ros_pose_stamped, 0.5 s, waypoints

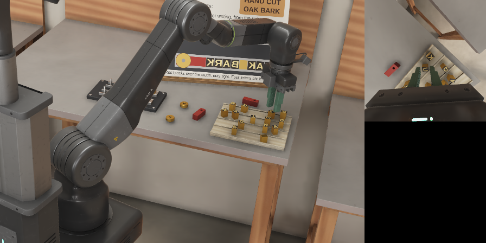R 669 -280 901, 0 0 -100, -53 -85 0, 24. Camera -920 -749 1800, 77 38 -52, 48 -88 7
pose: {position: {x: 0.6690, y: -0.2796, z: 0.9011}, orientation: {x: -0.962, y: 0.275, z: 0.002, w: 0.001}}
gripper: {position: 0.0243}

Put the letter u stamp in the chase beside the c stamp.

pose: {position: {x: 0.6691, y: -0.2788, z: 0.8839}, orientation: {x: -0.963, y: 0.268, z: 0.000, w: 0.000}}
